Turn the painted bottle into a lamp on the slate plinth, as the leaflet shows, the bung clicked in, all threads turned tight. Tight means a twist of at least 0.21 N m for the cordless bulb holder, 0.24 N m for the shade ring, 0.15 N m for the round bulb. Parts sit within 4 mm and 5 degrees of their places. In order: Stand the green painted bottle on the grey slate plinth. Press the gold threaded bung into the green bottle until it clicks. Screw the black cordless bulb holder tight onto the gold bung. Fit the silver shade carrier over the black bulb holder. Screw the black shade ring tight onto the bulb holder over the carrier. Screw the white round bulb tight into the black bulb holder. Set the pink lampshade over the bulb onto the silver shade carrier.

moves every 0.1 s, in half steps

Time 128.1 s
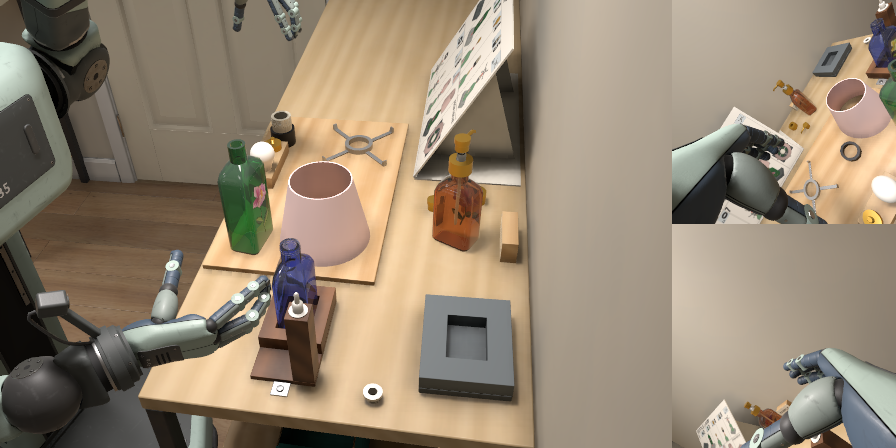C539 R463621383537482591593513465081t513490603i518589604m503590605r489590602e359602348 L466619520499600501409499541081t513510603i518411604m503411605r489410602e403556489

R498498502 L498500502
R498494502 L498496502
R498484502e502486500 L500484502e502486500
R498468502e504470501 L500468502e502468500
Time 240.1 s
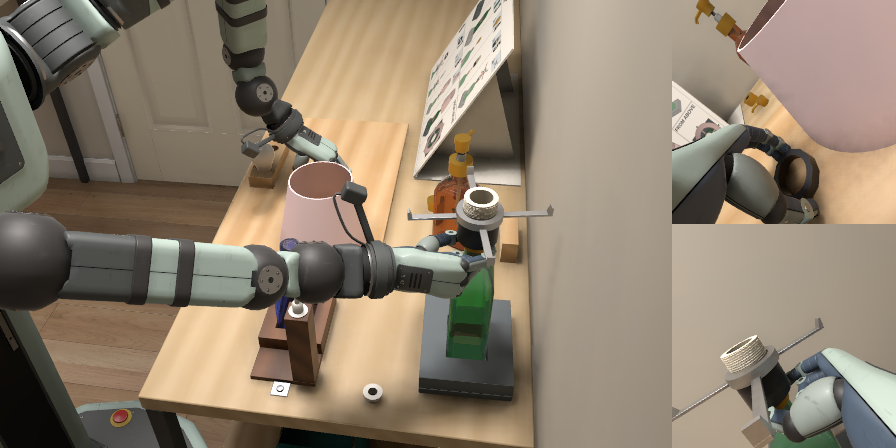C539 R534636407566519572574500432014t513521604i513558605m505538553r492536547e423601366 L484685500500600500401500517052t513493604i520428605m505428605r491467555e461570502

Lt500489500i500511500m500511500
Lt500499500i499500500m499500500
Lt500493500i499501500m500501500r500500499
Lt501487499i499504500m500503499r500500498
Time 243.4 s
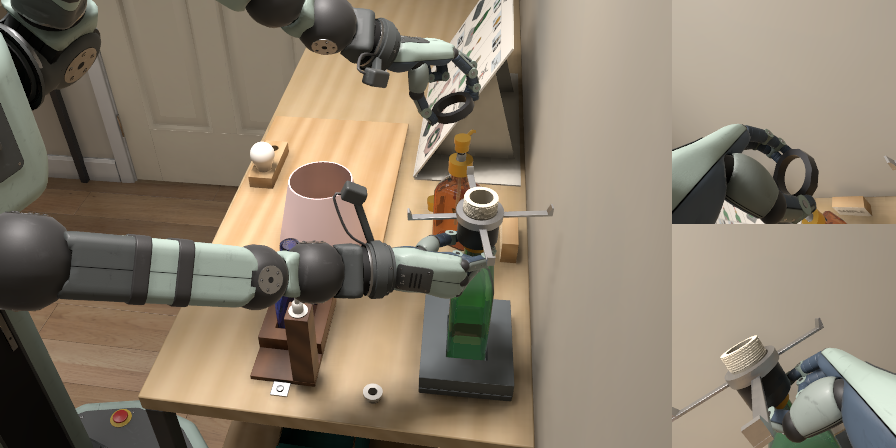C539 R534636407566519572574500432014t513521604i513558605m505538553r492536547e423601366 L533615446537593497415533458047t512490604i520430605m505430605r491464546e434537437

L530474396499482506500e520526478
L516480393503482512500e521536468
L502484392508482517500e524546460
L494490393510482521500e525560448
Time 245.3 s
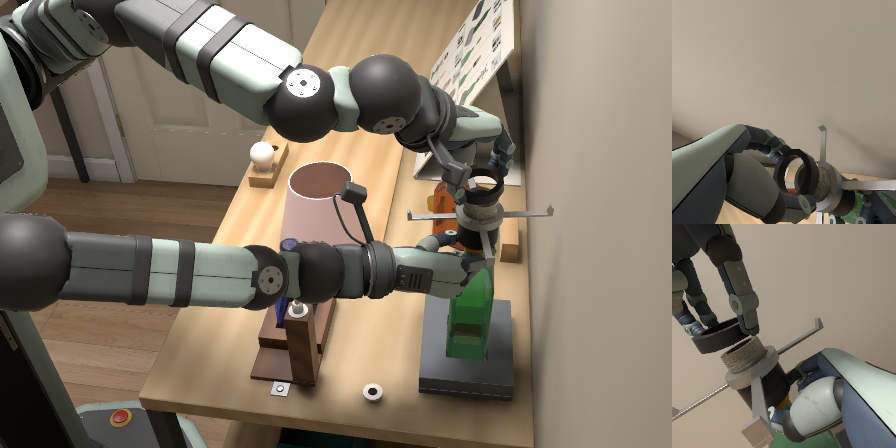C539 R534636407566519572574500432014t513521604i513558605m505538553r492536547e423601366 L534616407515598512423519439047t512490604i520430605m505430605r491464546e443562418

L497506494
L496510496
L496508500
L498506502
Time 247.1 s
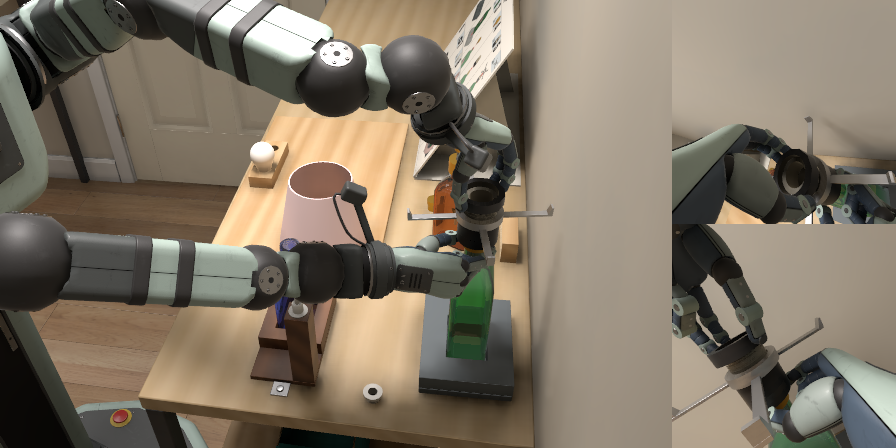C539 R534636407566519572574500432014t513521604i513558605m505538553r492536547e423601366 L534620407500600500422499438047t512490604i520430605m505430605r491464546e449563423

L496508500t501479497i499511499
L496512500
L498510502500504500500
L498506502500522500500
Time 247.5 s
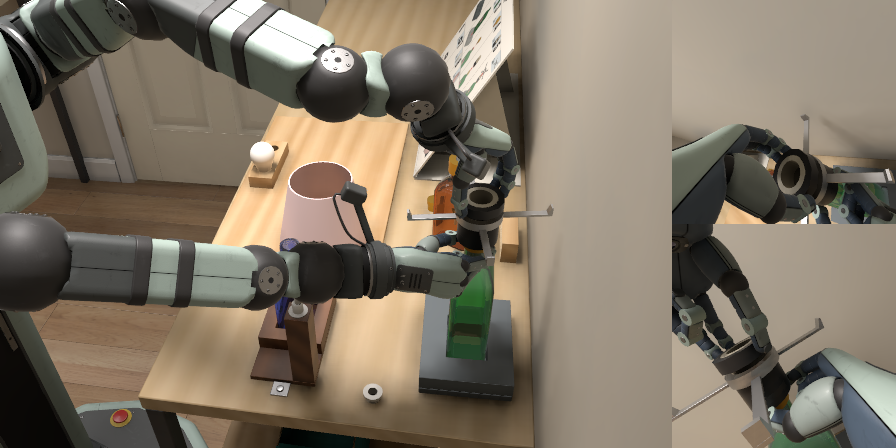C539 R534636407566519572574500432014t513521604i513558605m505538553r492536547e423601366 L535622407500600500420500440047t512490604i520431605m505430605r491464546e449563424

L496502502500546500500
L496502502500572500500
L496502502500590500500
L496502502500598500500
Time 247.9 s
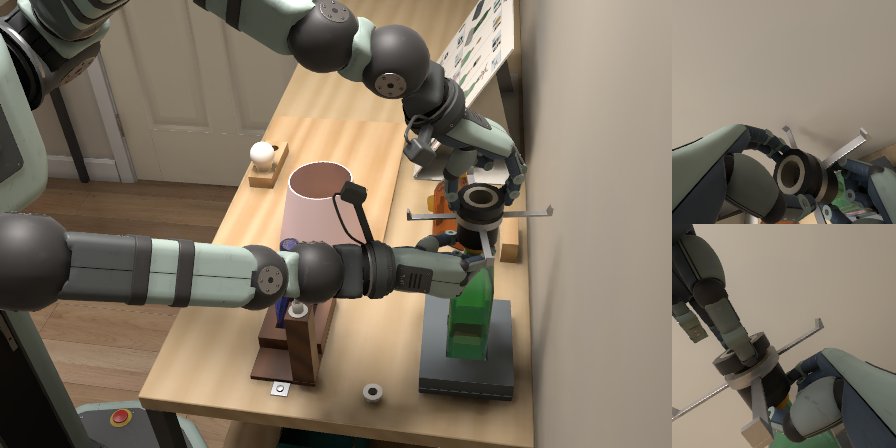C539 R534636407566519572574500432014t513521604i513558605m505538553r492536547e423601367 L534622407500600500400500491047t512490604i520431605m505430605r491464546e448550435

L496502500500600500500
L496502500500602500500
L496500498500602500500
L498500498500602500500
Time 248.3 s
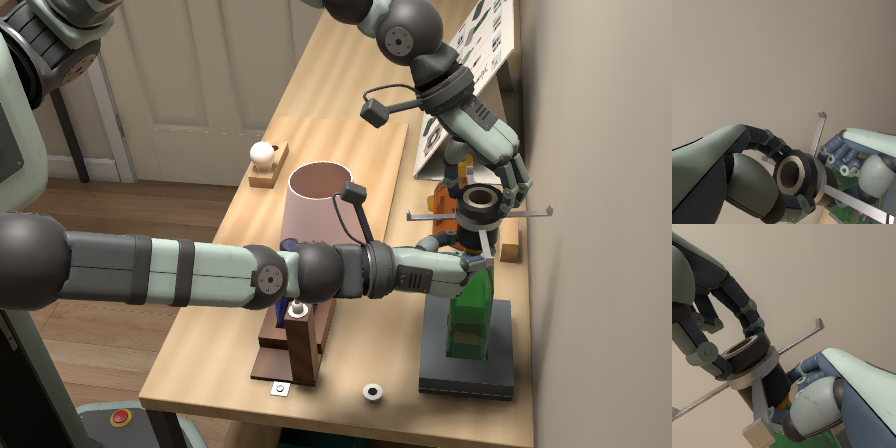C539 R534636407567519572574500432014t513521604i513558605m505538553r492536547e423601366 L534622407499600500415499552047t511490604i520431605m505430605r491464546e453547451

L498500498500602500500
L498500498500602500500
L496500496500598498500
L498500498500582498500
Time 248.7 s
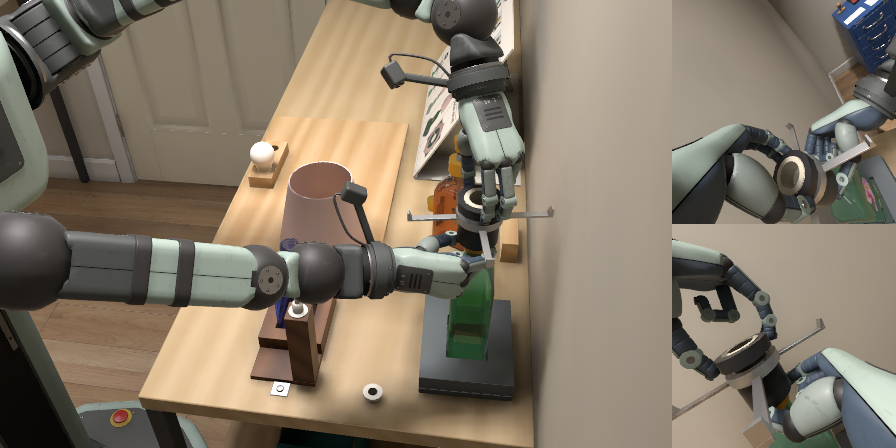C539 R534636407567519572573500432014t513521604i513558605m505538553r492536547e423601366 L534622407499600500472499596047t511490604i520431605m505431605r491464546e465562460

L498500500500562498500
L496502502500532500500t503479496
L494502501498510502500
hold
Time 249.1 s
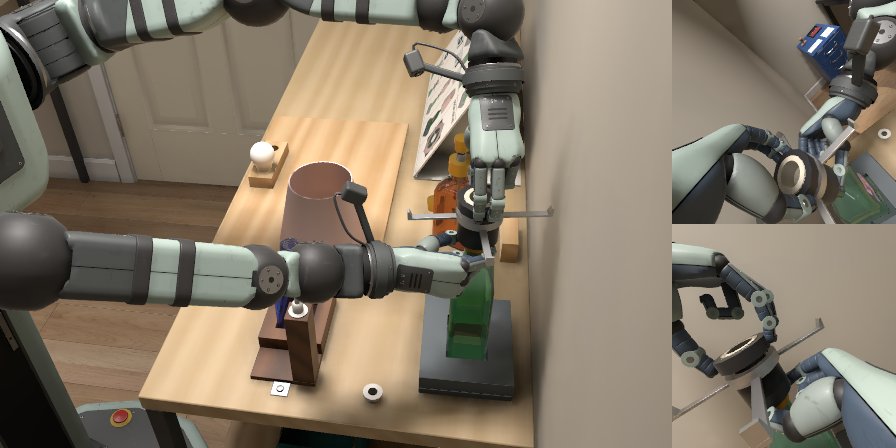C539 R534636407567519572573500432014t513521604i513558605m505538553r492536547e423601366 L535623407500600500501500600047t513490604i520431605m505431605r491464546e471577459

L494500497
Lt500484498i499508500m500507499
L494500497500498500500t500495500i500503500m500502500
Lt500501500i500499500m500499500
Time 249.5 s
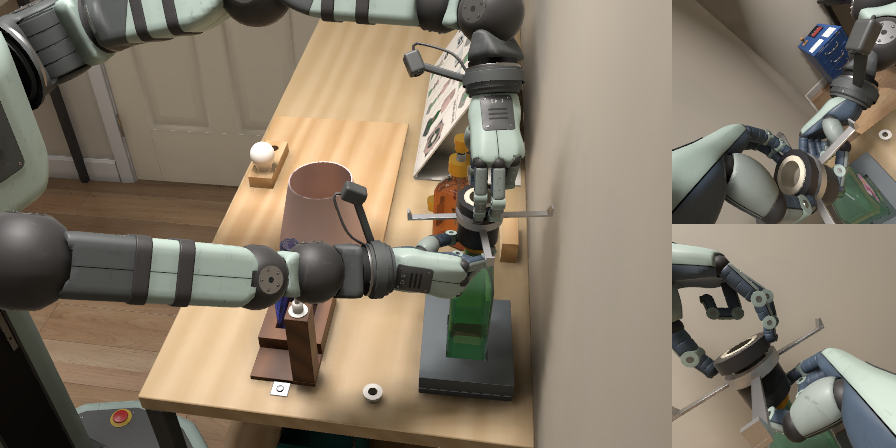C539 R534636407567519572573500432014t513521604i513558605m505538553r492536547e423601366 L535623407499600500500500600048t513491604i520431605m505431605r491464546e471577459

L494500497500498500500
L494500497500492500500i500499500m500499500
L494498497500472500500t501500500i500499500m500499500
L492496495500448500500t500502500i500497500m500497500
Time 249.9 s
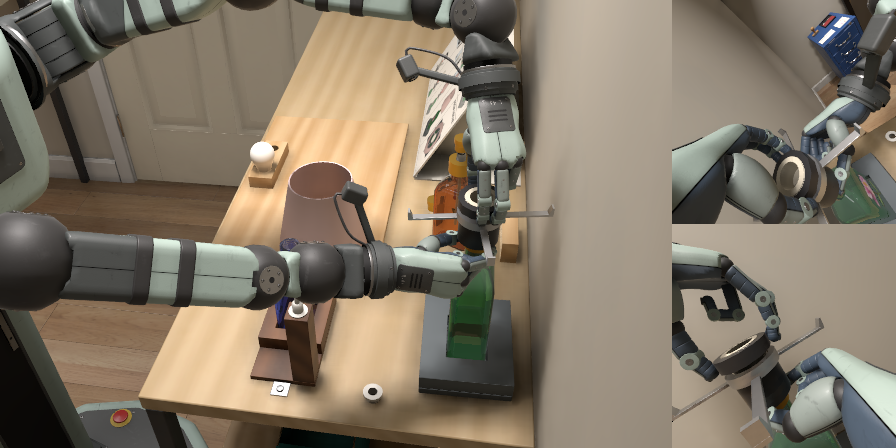C539 R534636407567519572573500432014t513521604i513558605m505538553r492536547e423601366 L535623407499600500491500600051t513493604i520430605m505429605r491464546e470572460

L492496497500420500500t500506500i500494500m500493500r500501503
L494496499500400500500t500509500i500492500m500492500r500502505e435394468
L496498504500390500500t500508500r500502506
L496500504502386500500t500503500r500501505
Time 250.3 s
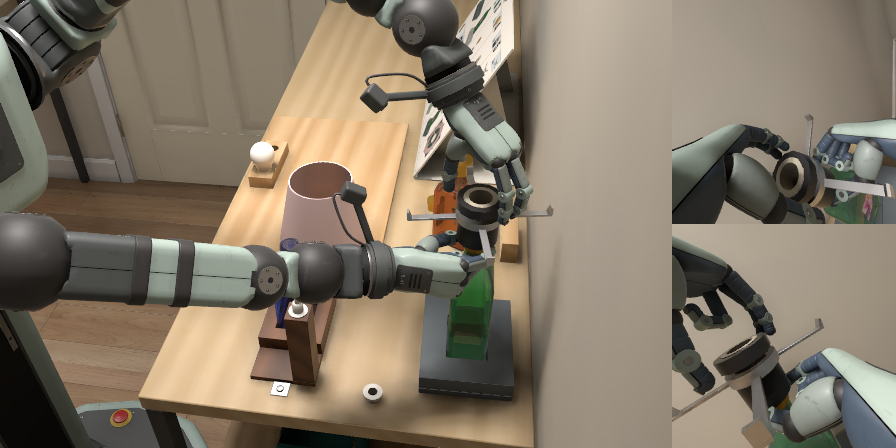C539 R534636407566519572574500432014t513521604i513558605m505538553r492536547e423601366 L534622407499600500423499564069t513503604i520421605m505421605r491466552e456550454

L498500502502386500500t500499500r500500504
L498500498500386498500
L498500496500386498500
L498500496500386500500
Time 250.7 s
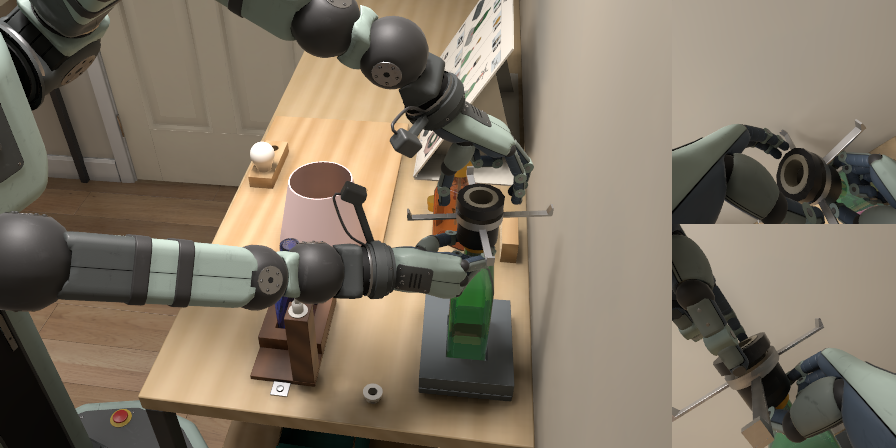C539 R534636407566519572574500432014t513521604i513558605m505538553r492536547e423601366 L535622408500600500401500486067t513501604i520421605m505421605r491466555e448548438

L496502496500390502500
L496504498500394502500e514618415
L496504496498408502500
L495502493498426500500
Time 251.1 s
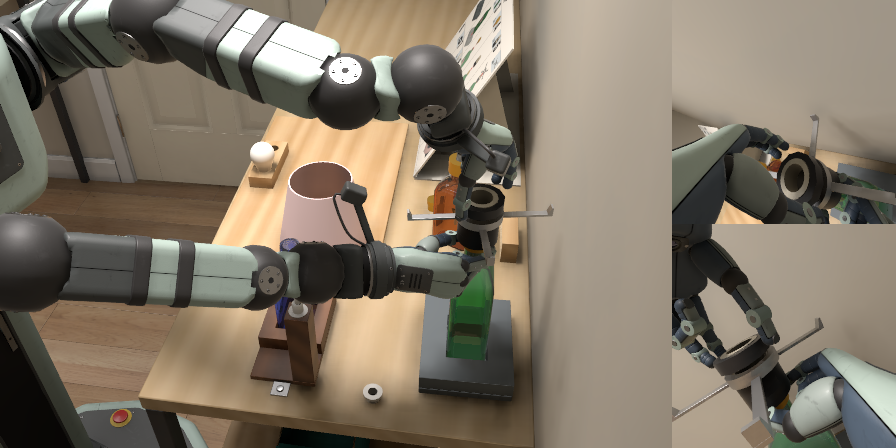C539 R534636407566519572574500432014t513521604i513558605m505538553r492536547e423601367 L535622408500600500431500428067t513501604i520421605m505421605r491466555e450569421

L492504495500452500500
L490502499502480500500
L492498503
L494498503500500500500
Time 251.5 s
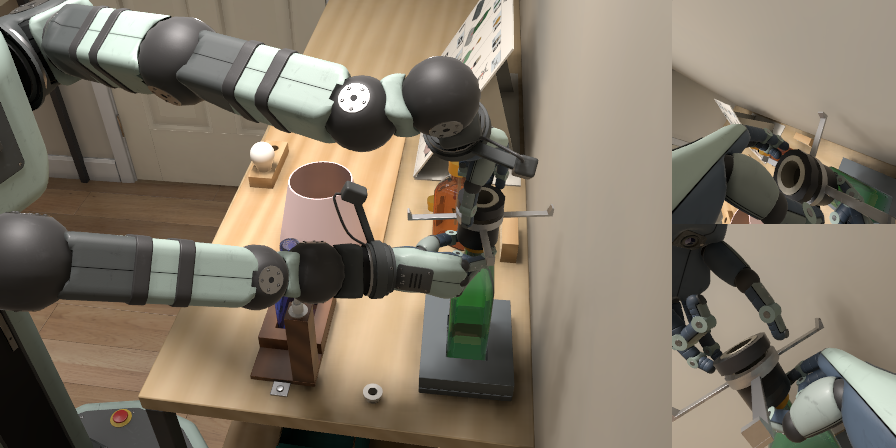C539 R534636407567519572574500432014t513521604i513558605m505538553r492536547e423601366 L535622407500600500448500415067t513501604i520421605m505421605r491466555e454581421

hold
L496500504t500499500m500501500
Lt500495500i500504500m500504500
L494498501500502500500t500492500i500507500m500507500
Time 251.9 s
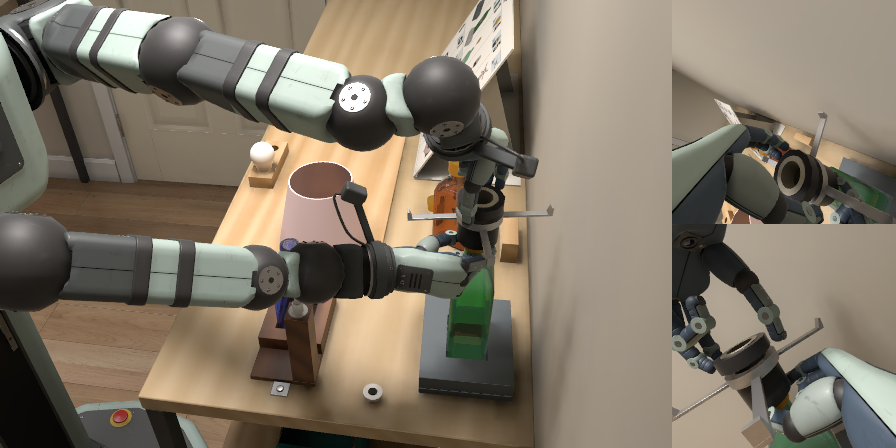C539 R534636407566519572574500432014t513521604i513558605m505538553r492536547e423601366 L535622407500600500448500415062t513498604i520423605m505423605r491466555e454581421

L494500501500504500500t500490500i500510500m500510500
L494500503t500489500i500510500m500511500
L494500503500502500500t500494500m500507500
L494498501500504500500t500494500i499501500m500501500
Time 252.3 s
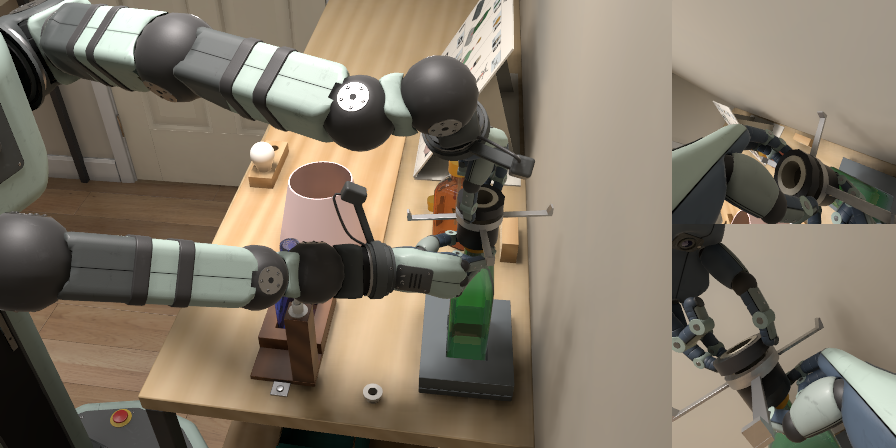C539 R534636407566519572574500432014t513521604i513558605m505538553r492536547e423601366 L535622407500600500446500416049t513492604i520431606m505431605r491466555e454580420

L496498502500518500500t500486499i499504500m500504499r500500498
L496500504500542500500t501478497i499508499m500508498
L495500506500564500500t500480497r500500498
L494500503502578500500t500479497i499511499m500510498r500500498
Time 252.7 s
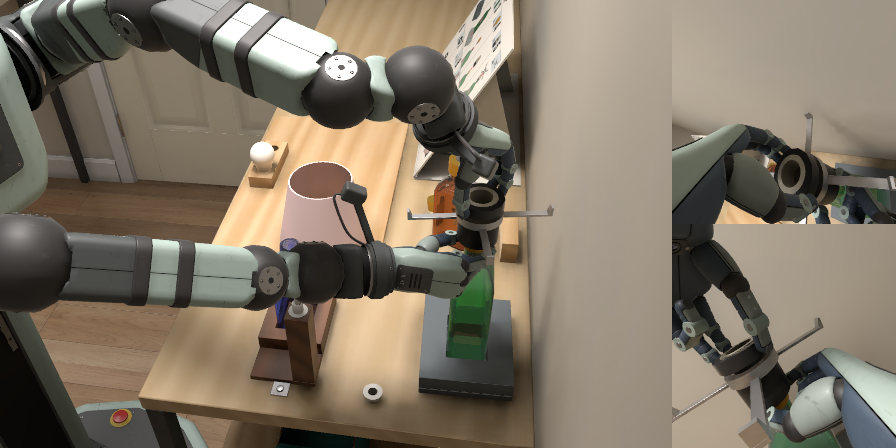C539 R534636407566519572574500432014t513521604i513558605m505538553r492536547e423601367 L534622407499600500420499440047t514490605i520431605m505431605r491466553e450566423

L496498502500588498500t500479496r500500498
L496498500500600498500r500500498
L496500500500608500500t499479496r500500498
L496500500500614500500
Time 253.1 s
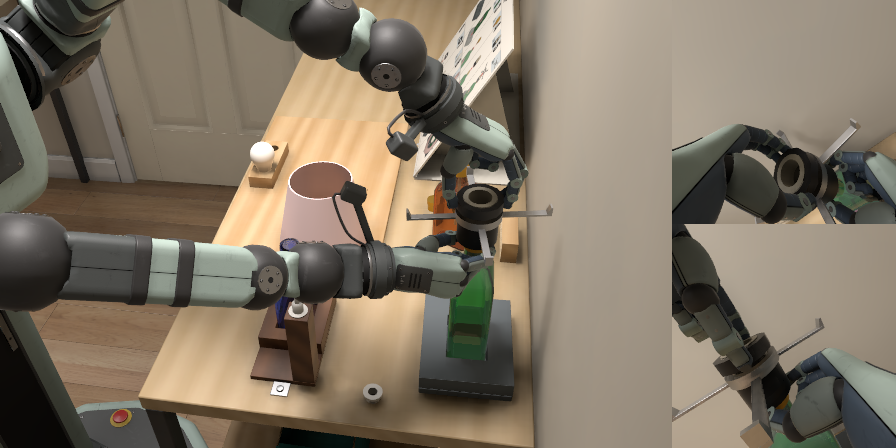C539 R534636407567519572574500432014t513521604i513558605m505538553r492536547e423601366 L534623407500600501400500509046t513489604i520430605m504430605r491466550e449548439

L496498500500614500500t499480497i499512499m501511498r500499498
L496498500500614500500
L498498500500616500500
L498498500500614502500t502480497r500499498
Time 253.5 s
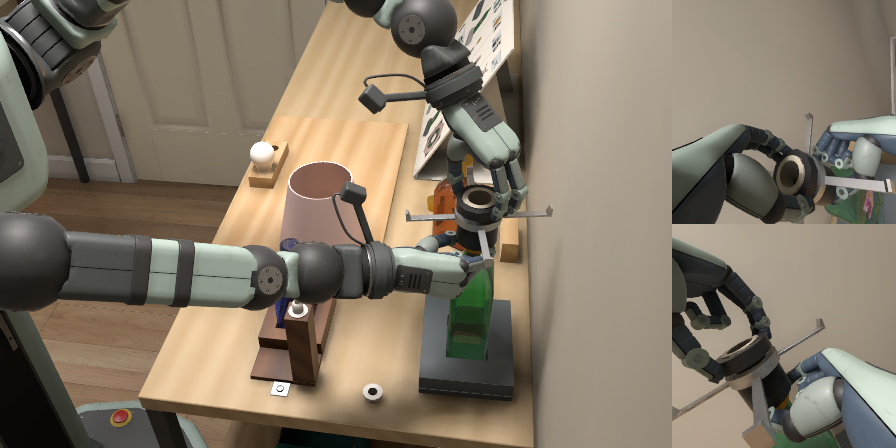C539 R534636407567519572573500432014t513521604i513558605m505538553r492536547e423600366 L534623407500600500440500580047t511490604i520431606m505430605r491465549e457549456

L498500500500610500500
L496498500500594498500
L496498502500572498500e548612503
L496498504500540500500t504478497
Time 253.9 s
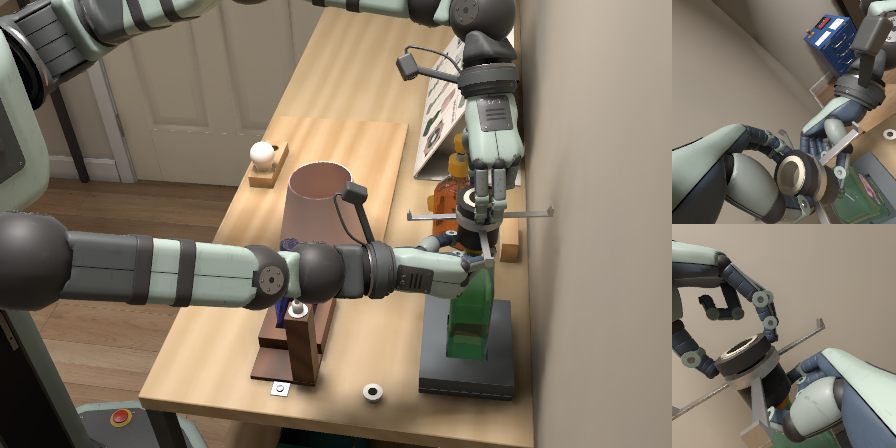C539 R534636407567519572573500432014t513521604i513558605m505538553r492536547e423600366 L535623407500600500498500600047t512490605i520431606m505431605r491464547e469570461

L494498503500514502500
hold
hold
Lt501483497i500508499m500508498
L494498499500498500500t500493500i500503500m500503500
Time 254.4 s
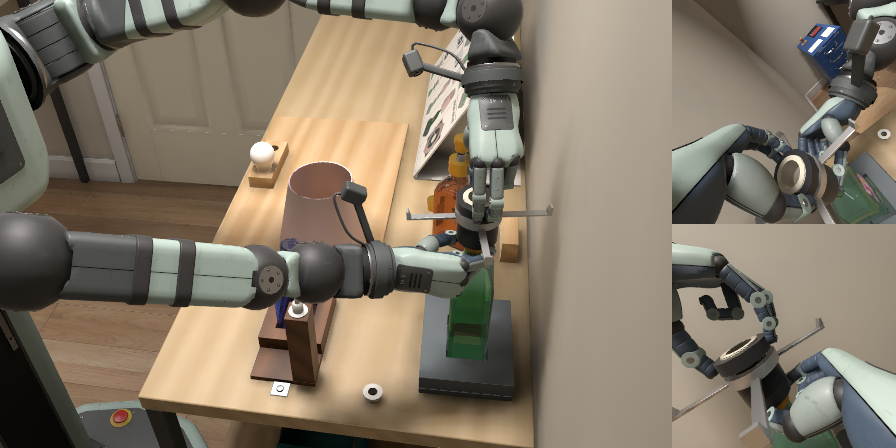C539 R534636407567519572573500432014t513521604i513558605m505538553r492536547e423600366 L535623408500600500501500600047t513490605i520431606m505431605r491464547e470574460

L494498499500496500500t500501500i499500500m501500500
L492498497500492500500i499500500m500499500
L492498497500472500500t500501500i500499500
L492498497500446500500m500499500
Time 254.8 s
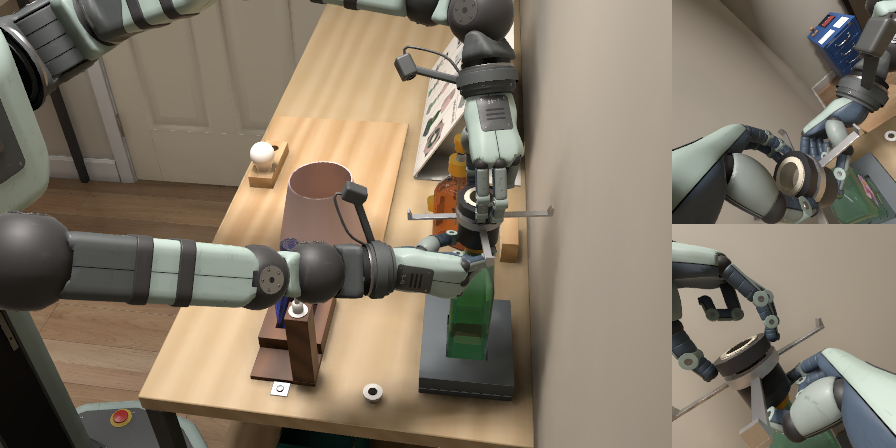C539 R534636407567519572573500432014t513521604i513558605m505538553r492536547e423600366 L534623407500600500486500599051t512493605i520430606m505429606r491464547e469569461

L494498497500418500500t501502500i500497500m500498500
L496500500500396500500t501505500i500494500m500494500r500501502
L498500502500386500500t500508500i500492500m500492500r500501504
L498500502500386500500r500501504
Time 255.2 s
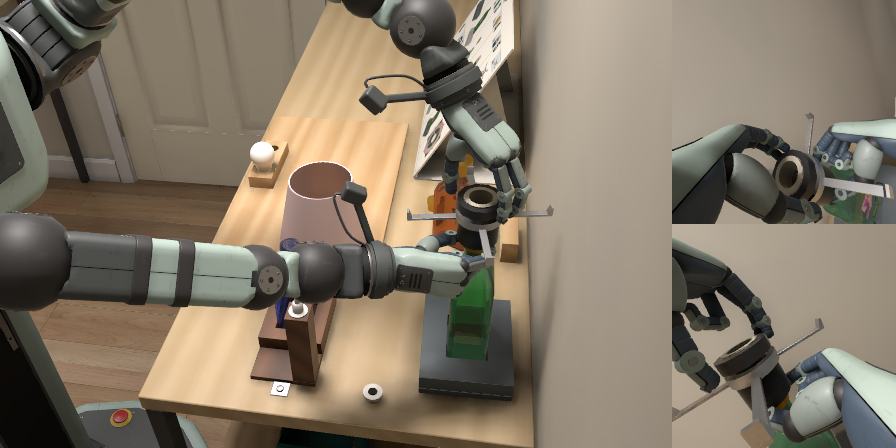C539 R534636407567519572574500432014t513521604i513558605m505538553r492536547e423601366 L534623407499600500422499563064t513499605i520422606m505422606r491465550e457549456

L498500500500386500500t500503500r500501505
L498500500500386500500r500501504
L498500498500384500500r500501503
L498500498500386500500r500500502
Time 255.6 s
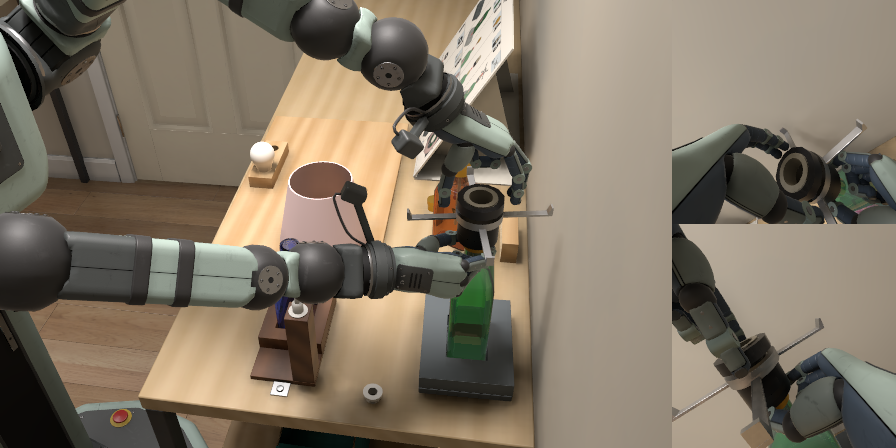C539 R534636407567519572574500432014t513521604i513558605m505538553r492536547e423601366 L534622408500600500401500483067t513500605i520421606m505421606r491466554e449548439

L498502498500392500500
L496504498500400502500e507616406
L494502495500412502500
L495498493500426500500e533632467
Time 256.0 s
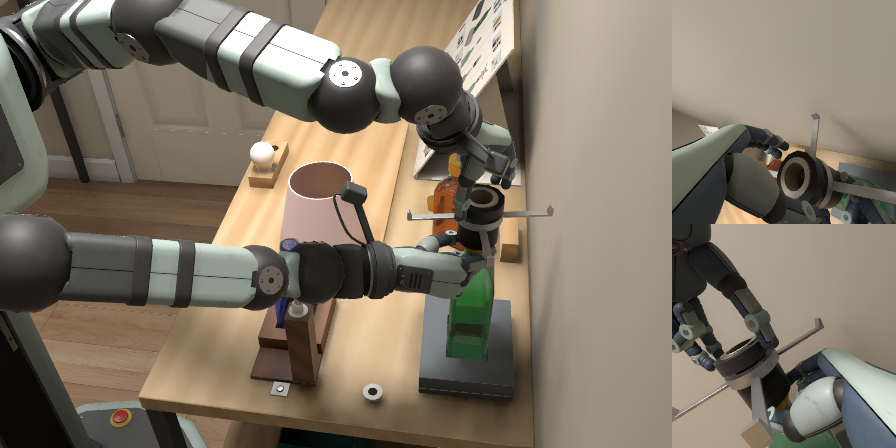C539 R534636407566519572574500432014t513521604i513558605m505538553r492536547e423601366 L535622408500600500435500424067t513500605i520421606m505420606r491466555e450569421

L492502495500452500500
L492502501502480500500
hold
L494498503
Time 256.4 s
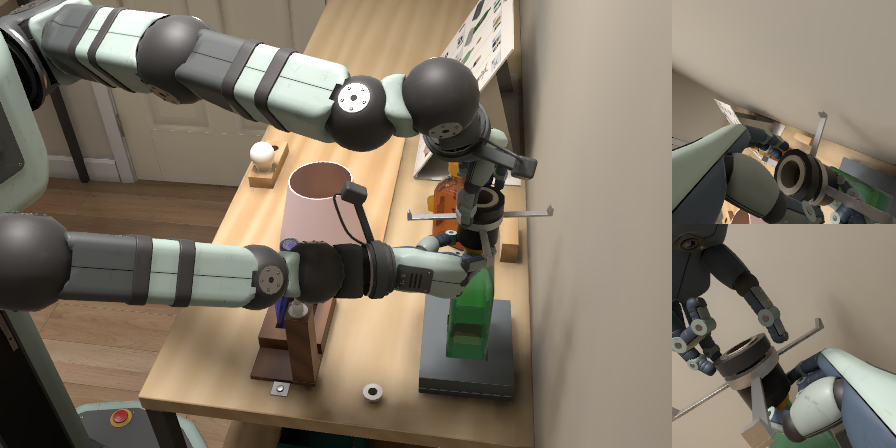C539 R534636407567519572574500432014t513521604i513558605m505538553r492536547e423601366 L535623407500600500447500415067t513500605i520421606m505420606r491466555e454580421

hold
Lt500501500i500499500
Lt500498500i500502500m500503500
Lt500494500i500506500m500507500
L494498501500502500500t500491500i500509500m500510500
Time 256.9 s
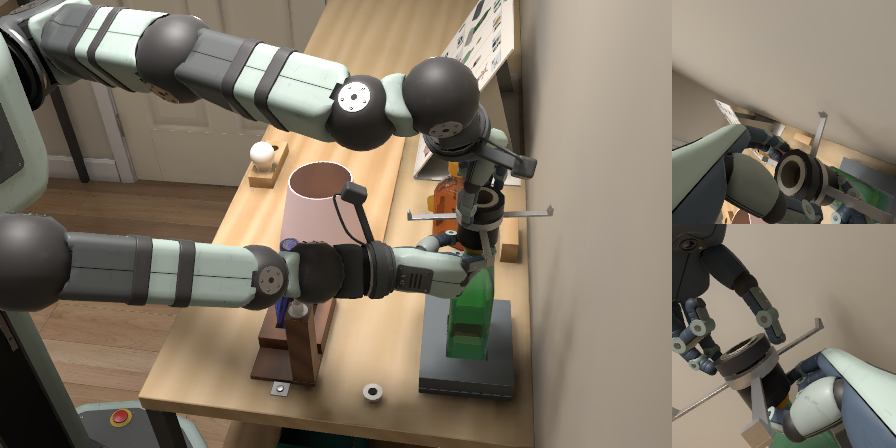C539 R534636407567519572574500432014t513521604i513558605m505538553r492536547e423601366 L535623407500600500447500415059t513497605i520425606m505425606r491466555e454580421

L494498501500504500500t500490500i500510500m500511500
Lt500490500i500510500m500511500
L496498500500502500500t500495500i500505500m500501500
L498498500498518500500t500494500i500501500m500503499r500500499
